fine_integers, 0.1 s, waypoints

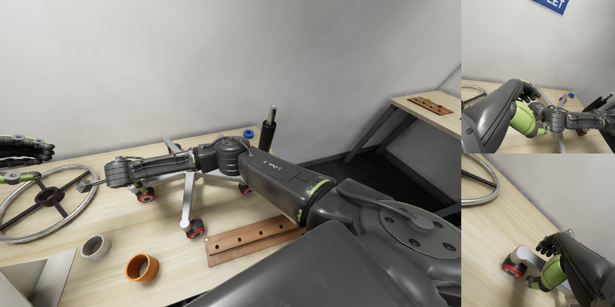R 525 139 107, 1 -1 -100, 100 -3 1, 59, tips 15 10 124, 21 83 126, 3 84 125, -13 84 122, -28 86 109. L 421 228 399, -2 -82 -57, -100 2 1, 58, tips 15 -10 124, 21 -84 126, 4 -84 125, -12 -84 122, -28 -85 109. Base. Head -25 48. Camera 94 -30 631, 61 -28 -74, -42 -91 0
52498,13936,10653,22380,21825,34,5875,1520,969,12379,2057,8328,12552,340,8361,12499,-1258,8388,12174,-2805,8618,10929,42117,22831,39920,16216,-16510,8401,5829,1514,-1034,12388,2106,-8358,12567,389,-8370,12500,-1234,-8433,12167,-2786,-8541,10919,0,0,0,-4356,8371

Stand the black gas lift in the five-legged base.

52502,13945,11066,22376,21829,36,5822,1542,1054,12388,2027,8331,12556,344,8376,12494,-1362,8388,12136,-2796,8595,10939,42096,22877,39966,16154,-16465,8486,5896,1521,-1043,12390,2102,-8354,12569,422,-8391,12505,-1234,-8429,12171,-2797,-8542,10918,1,-13,-5,-4184,8342
